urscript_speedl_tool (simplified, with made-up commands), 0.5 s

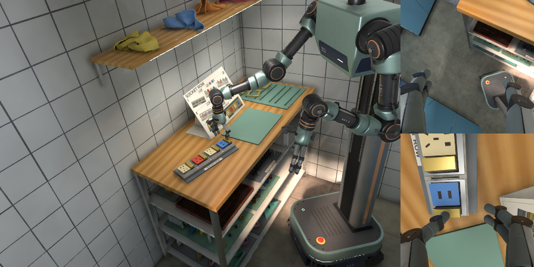R -24 948 1360, 1 100 -2, -63 3 77, 63, tips 0 -41 144, 12 39 147, -12 39 147. L 252 794 915, -30 95 -4, 21 11 97, 126, tips 0 75 145, 12 -74 147, -12 -74 147. Base. Camera 1011, -9 56 82, 99 15 0

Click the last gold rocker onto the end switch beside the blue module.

right: speedl(in_tool([0.003, -0.004, -0.038, 0.00, 0.00, 0.00]), a=5)
right: rq_move(131)
right: set_thumb([0.000, 0.002, 0.001])
right: set_index([0.000, 0.000, 0.000])
right: set_middle([0.000, 0.000, 0.000])
left: speedl(in_tool([0.003, -0.001, 0.002, 0.00, 0.00, 0.00]), a=5)
left: rq_move(0)
left: set_thumb([0.000, 0.000, 0.000])
left: set_index([0.000, 0.000, 0.000])
left: set_middle([0.000, 0.000, 0.000])
set_base([0.000, 0.000, 0.000])
